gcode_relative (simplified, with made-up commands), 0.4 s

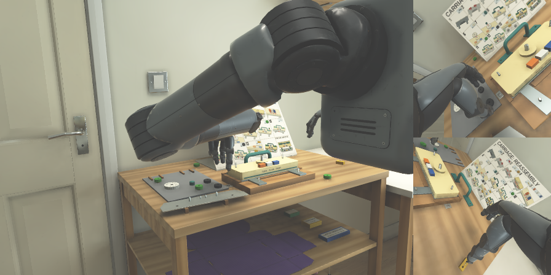R 615 -435 123, 0 0 -100, 85 53 0, 96, tips 16 -9 123, 29 103 124, 6 103 125, -18 103 121. L 607 32 88, 2 0 -100, -98 18 -2, 60, tips 16 -8 124, 27 -85 124, 6 -85 124, -13 -40 66. Base. Camera -252 546 356, 87 -46 -18, -47 -88 -4

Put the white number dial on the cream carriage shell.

T1 G91 G1 X0.0 Y0.0 Z0.0 A0.0 B0.0 C0.0 S95.0
T2 G91 G1 X50.8 Y77.0 Z-12.9 A0.6 B0.5 C-3.8 S60.1
